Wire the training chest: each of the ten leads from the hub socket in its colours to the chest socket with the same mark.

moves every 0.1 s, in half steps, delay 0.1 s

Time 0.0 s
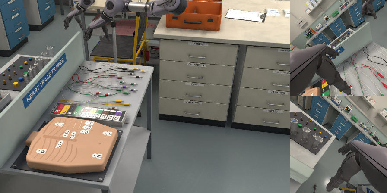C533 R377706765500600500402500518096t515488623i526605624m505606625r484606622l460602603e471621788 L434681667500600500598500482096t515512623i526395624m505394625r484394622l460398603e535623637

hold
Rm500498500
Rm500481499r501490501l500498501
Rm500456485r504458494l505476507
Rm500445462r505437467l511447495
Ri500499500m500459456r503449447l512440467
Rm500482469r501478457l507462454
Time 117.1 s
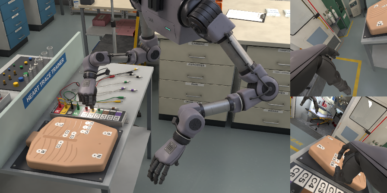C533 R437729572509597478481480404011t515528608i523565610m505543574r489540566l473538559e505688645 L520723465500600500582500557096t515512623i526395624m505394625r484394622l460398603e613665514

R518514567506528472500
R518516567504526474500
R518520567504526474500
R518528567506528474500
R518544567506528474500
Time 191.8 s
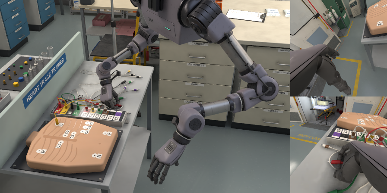C533 R461760614548588497475511404001t517535606i522559607m505544569r489540561l473538555e503678675 L520724465500600500582500557096t515512623i526395624m505394625r484394622l460398603e613665515

Rt500510497i499492497m500500497r500501497l500501498
Rt500511496i499491496m500500497l500501498
R498498498t501511496i499491496m500500497r500501498l500501498
R494494498500500502500i499490496m500501498r500501498
R488492499501500508500l500501499
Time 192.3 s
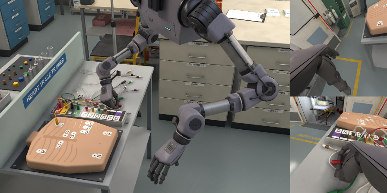C533 R461759613548588497475511404000t515536607i522557608m505544564r488542557l472540552e503678675 L520724465500600500582500557096t515512623i526395624m505394625r484394622l460398603e613665515

R486492499499500514500t501508497i499492497m500501499r500501499l500501499
R486490499499500520500t501505499i499496499
R486488499500498524500
R492484499498500528500i500495498
R498480500498500532500
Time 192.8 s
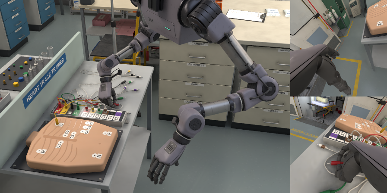C533 R456757613533594497475506403000t514536608i522557609m505545563r488543556l472541551e506676677 L520723465500600500582500557096t515512623i526395624m505394625r484394622l460398603e613665515

R500478500498500536500
R500478500498500536500
R500476500498500536500
R502474500498500534500t502506497
R504472500498500534500
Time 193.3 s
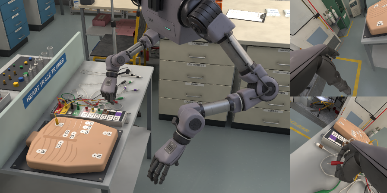C533 R455751613502600496474497403000t514536608i522557609m505545563r488543556l472541551e519671679 L520723465500600500582500557096t515512623i526395624m505394625r484394622l460398603e613665515

R504470500498500536500
R502474500498500532500
R502478500498500526500
R500484500499500518500
R500492500499500512500
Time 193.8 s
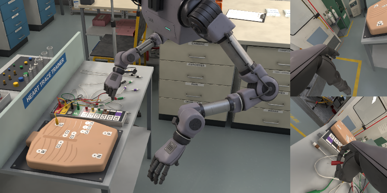C533 R455744613475597494476488404000t515536608i522557609m505545563r488543556l472541551e533665677 L520723465500600500582500557096t515512623i526395624m505394625r484394622l460398603e613665515

R500496500
R502500500500500502500
hold
hold
hold
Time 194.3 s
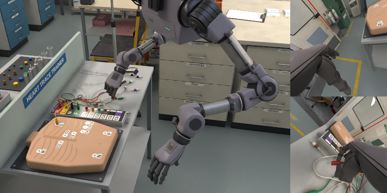C533 R455743613471595494477487404000t515536608i522557609m505545563r488543556l472541551e535664676 L520723465500600500582500557096t515512623i526395624m505394625r484394622l460398603e613665515

hold
R493494492
R487488481498498502500
R476480464498494504500
R465472448496492506500
R454464433497490508500
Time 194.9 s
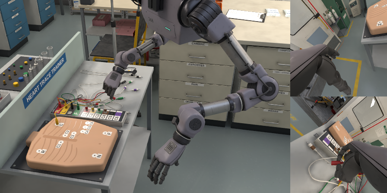C533 R452741609470595493479486403000t515536608i522557609m505545563r488543556l472541551e534667673 L520724465500600500582500557096t515512623i526395624m505394625r484394622l460398603e613665515

R447462425495488508500
R442464418495488508500
R440468414495488508500
R440476412495486510500
R440482414495486510500
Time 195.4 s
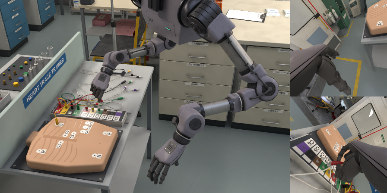C533 R438731589463592486490481402000t515536608i522557609m505545563r488543556l472541551e527679656 L520724465500600500582500557096t515512623i526395624m505394625r484394622l460398603e613665515

R438484412495486510500
R440488414495488508500
R440490412493488509500
R440492412493486511500t502507497i500493496
R438492412495486510500t502508497i500492496
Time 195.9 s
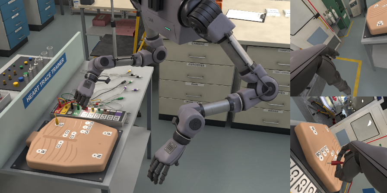C533 R422728566458588476504476403000t515536608i522557609m505545563r488543556l472541551e511688635 L520723465500600500582500557096t515512623i526395624m505394625r484394622l460398603e613665515

R438492412495486510500t502510496i499491495
R440494412495488510500t502511495i499490495
R440496414495488510500t502512494i499489494
R440496414495488510500t503513494
R440496414495486510500
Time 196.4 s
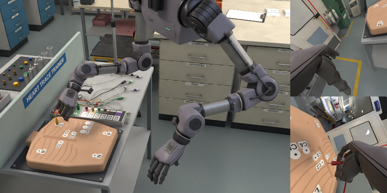C533 R405726542453582467518472406000t514536608i522557609m505545563r488543556l472541551e492689617 L520723465500600500582500557096t515512623i526395624m505394625r484394622l460398603e613665515

R440498412495486510500
R438502412493486511500
R440504416493488511500
R443510422495488508500
R456524437496490506500
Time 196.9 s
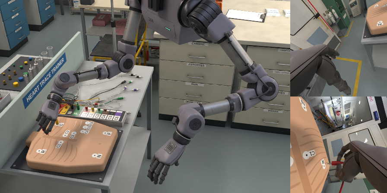C533 R389726518451575457532469410000t514537608i522557609m505545563r488543556l472541551e470682602 L520723465500600500582500557096t515512623i526395624m505394625r484394622l460398603e613665515

R469536456498494506500
R489538481
R498530496
R500518502t503511495i499490495
Rt503507497i500493497
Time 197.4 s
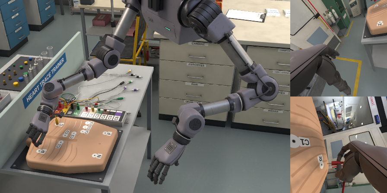C533 R382733508450573453538469413000t514537608i522557609m505545563r488543556l472541551e456673594 L520723465500600500582500557096t515512623i526395624m505394625r484394622l460398603e613665515

R500500500t503506498i500495498
Rt503506497
R502502502
R502506504498500498500i500494497
R504510506
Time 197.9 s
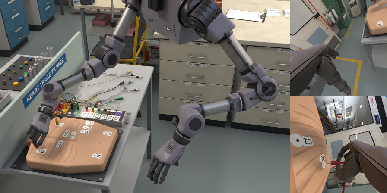C533 R382734508450573453538469413000t515536609i522557609m505545563r488543556l472541551e455672594 L520723465500600500582500557096t515512623i526395624m505394625r484394622l460398603e613665515

R502512502
R498512496
R495508492
R498508494
R502506498500498500500
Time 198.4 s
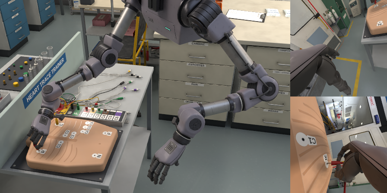C533 R382737508450572452537468413000t515536608i522557609m505545563r488543556l472541551e453671594 L520723465500600500582500557096t515512623i526395624m505394625r484394622l460398603e613665515

R506504504
R509502507
R511504507t502508496i499493496
R511504507t503510496i499492496
R511504507t503511495i499490495
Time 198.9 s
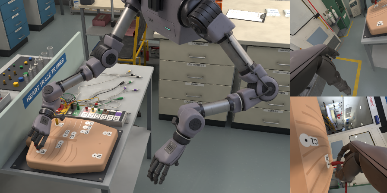C533 R383737509451572452538468413000t514536608i522557609m505545563r488543556l472541551e454672595 L520723465500600500582500557096t515512623i526395624m505394625r484394622l460398603e613665515

Rt504512494i499489494
Rt504513493i499488493
Rt505514493
hold
R502504502t506517491i499485491
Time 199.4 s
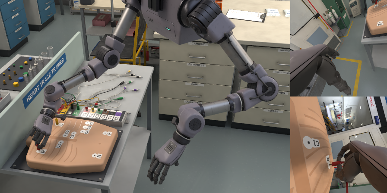C533 R384738510451572452538468413000t512536608i522557609m505545563r488543556l472541551e456673596 L520723465500600500582500557096t515512623i526395624m505394625r484394622l460398603e613665515

R502508504t507524484i498479484m500500501r500500501l500499501
R502512506t508526482i498477482
R503520508498500498500
R503526512498500496500t509525483i498476482r500500499l500500499
R501528514496500496500m500500499
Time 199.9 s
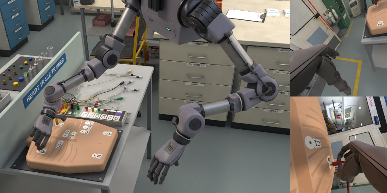C533 R384739510451572451538467414000t511538607i522557609m505545563r488543557l472540552e454673596 L520723465500600500582500557096t515512623i526395624m505394625r484394622l460398603e613665515

R501530516496500496500
R503532518
R503526516502500498500
R507524518
R509524517
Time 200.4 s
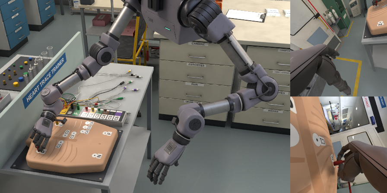C533 R384742510453571448537462415000t509541606i522557609m505545563r488543555l472540550e448669595 L519723465500600500582500557096t515512623i526395624m505394625r484394622l460398603e613665515

R509524519
R509524521
hold
R507524522
hold
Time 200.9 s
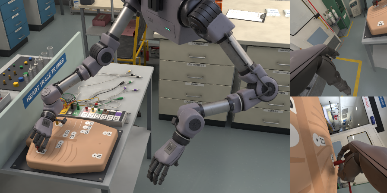C533 R384742510453571448537462415000t509541606i522557609m505545562r488543555l472540550e449669596 L519723464500600500582500557096t515512623i526395624m505394625r484394622l460398603e612665515

hold
R505512512t510521488i498476483
R502504504t509517491i498480487r500501500l500501500
R500500502502500500500t509512494i499484490m500500499r500501499
R500498502t508510495i499486492
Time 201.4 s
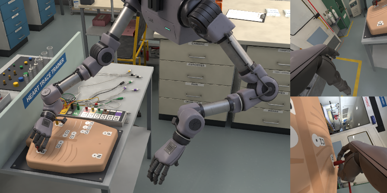C533 R384742510453572449537463415000t509540606i522557609m505545562r488543555l472540550e449669595 L520723465500600500582500557096t515512623i526395624m505394625r484394622l460398603e613665515

Rt506506497i499491494m500499502r500499502l500499502
Rt505497500i500500498m500498507r500499505l501497505
Rt504491501i501506500m500499507r500498507l500498505
Rt504490501i501507500m500498509l501498506
R498500500t503492501i501506500m500501509r500499505l500499505
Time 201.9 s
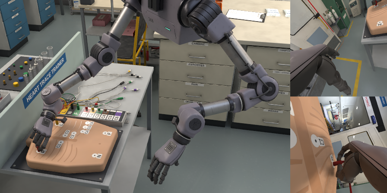C533 R384741510453572449537463415001t513535607i522560609m505543567r488542559l473538555e450670595 L520723465500600500582500557096t515512623i526395624m505394625r484394622l460398603e613665514

Rt501497501m500500506r500499505
Ri500500501m500501506
Rm500502506
R504498498504500502500i500499500m500502506
R510492501508500505500
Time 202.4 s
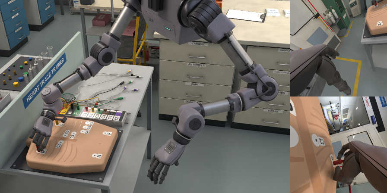C533 R384741511453572449537463415010t515528609i522565610m505542573r489540566l473537560e450670596 L520724465500600500582500557096t515512623i526395624m505394625r484394622l460398603e613665515

R520482505515500511500m500502504
R525474514519500515500t500499500i500501500
R530470536521504509500m500500498
R534472560518508501500m500499496
R537476582513512491500
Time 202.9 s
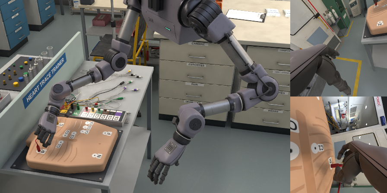C533 R389736515447574458539478411012t515528609i523565609m505545578r489540566l473537560e466679598 L520723465500600500582500557096t515512623i526395624m505394625r484394622l460398603e613665514

R538482596511514483500m500499498
R539486604509514479500
R537490604509514479500
R539494604509514479500
R539496602507512480500
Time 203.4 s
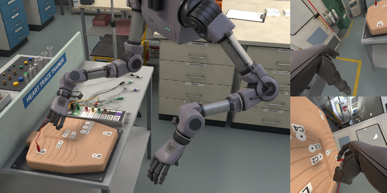C533 R399732540454584472525482405012t515527609i523565610m505544575r489540566l473537560e483688613 L520723465500600500582500557096t515512623i526395624m505394625r484394622l460398603e613665514

R539498602507512480500
R539500602509514479500
R539500602509514479500
R539500604509514479500
R539502602507512480500
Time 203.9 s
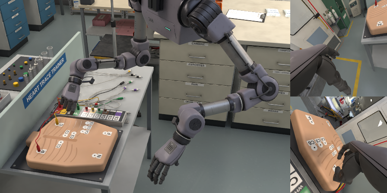C533 R410731567468593483510486402012t515527609i523565610m505544575r489540566l473537560e492690636 L520723465500600500582500557096t515512623i526395624m505394625r484394622l460398603e613665514

R539504600507512480500
R539504604509514479500
R537504602509514479500
R537508604509514479500
R537512602507514480500
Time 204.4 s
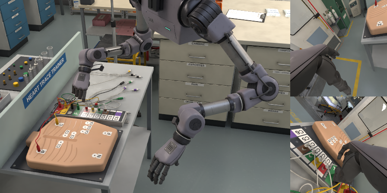C533 R421732594484598493496492400012t515527609i523565610m505544575r489540566l473537560e494682667 L520723465500600500582500557096t515512623i526395624m505394625r484394622l460398603e613664514

R534512590507512482500
R529512576507510484500
R519510553503506490500
R514506535502504494500
R507502516
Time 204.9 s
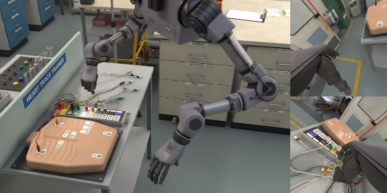C533 R430735616499600500485499401012t515527609i523565610m505544575r489540566l473537560e490664693 L520723465500600500582500557096t515512623i526395624m505394625r484394622l460398603e613665514

hold
hold
hold
R502502500500500502500
R506502502500498506500
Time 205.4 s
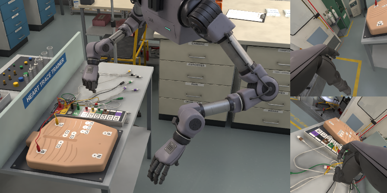C533 R431735618500600500484500401012t515527609i523565610m505544575r489540566l473537560e489662695 L520723465500600500582500557096t515512623i526395624m505394625r484394622l460398603e613665515

R512504501499496514500
R518506501497496520500t501501500
R524508498496494526500i500499500
R526508498494494532500i500499500
R528508500494492534500
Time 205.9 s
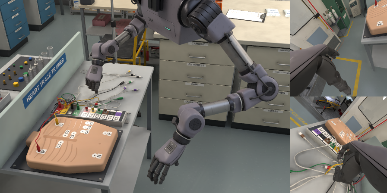C533 R434736618486599498488496401011t516528609i523565610m505544575r489540566l473537560e498662694 L520723465500600500582500557096t515512623i526395624m505394625r484394622l460398603e613665515

R528510500496492534500
R526510500496492534500
R526512498496494534500
R522516501496494530500
R514524499496494526500
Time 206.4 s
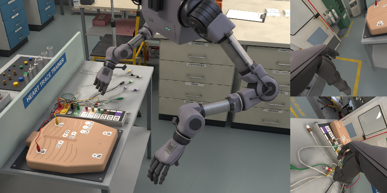C533 R440738618456590492497490401011t516528609i522564609m505544575r489540566l473537560e518662689 L520723465500600500582500557096t515512623i526395624m505394625r484394622l460398603e613665515

R496536498497496518500
R484542495
R482536495
R488524497
R494512500
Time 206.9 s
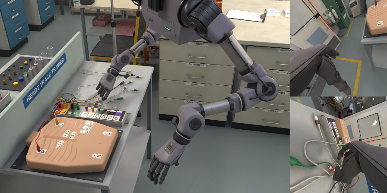C533 R438747617445583489501488401011t516528609i522564609m505544575r489540566l473537560e521666684 L520723465500600500582500557096t515512623i526395624m505394625r484394622l460398603e613665515

R498504500500500500500
hold
hold
R496506498500498500500
R488514499500496500500
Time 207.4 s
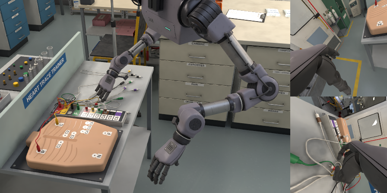C533 R438749617445583489501488401011t516528609i522564609m505544575r489540566l473537560e520667683 L520723465500600500582500557096t515512623i526395624m505394625r484394622l460398603e613665515

R482522497500496500500
R480528497500496500500
R482528497500496500500
R486522497
R490520497
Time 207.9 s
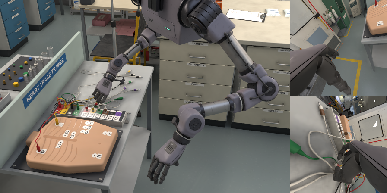C533 R433755616445582487505488401011t516528609i522564609m505544575r489540566l473537560e514670682 L520723465500600500582500557096t515512623i526395624m505394625r484394622l460398603e613665515

R494516498t499501500
R496508498
hold
R498502500
Rt501501500i500498500
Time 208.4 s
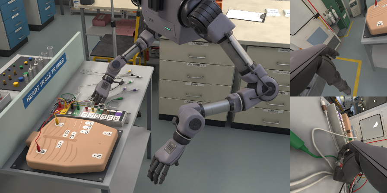C533 R432757616445583487505488401010t515529608i522564609m505544575r489540566l473537560e512672680 L520724465500600500582500557096t515512623i526395624m505394625r484394622l460398603e613665515

Rt501504500i500495500
hold
Ri499495500
Rt500502500i500495500
Rt500502500i500495500
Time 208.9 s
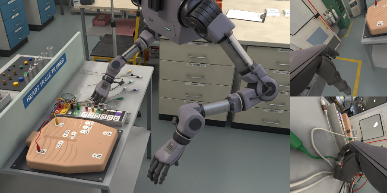C533 R432757616445583487505488401003t516533608i522559610m505544575r489540566l473537560e512672680 L520723465500600500582500557096t515512623i526395624m505394625r484394622l460398603e613665515

Rt500503500i500497500
Rt500503498i499496498m500500499r500500499l500500499
Rt501508496i499491495m500500497r500500497l500500498
Rt502512494i499488493l500500497
Rm500500497r500500497
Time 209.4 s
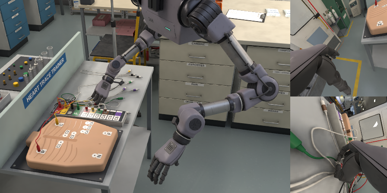C533 R432757616445583487505487401000t515535608i522556610m505544573r489541564l473537558e512672681 L520723465500600500582500557096t515512623i526395624m505394625r484394622l460398603e613665515

Rm500500497r500500497l500500498
Ri499488493m500500497l500500498
Rm500500497r500500497l500500498
hold
Rm500500497r500501497l500501498
hold
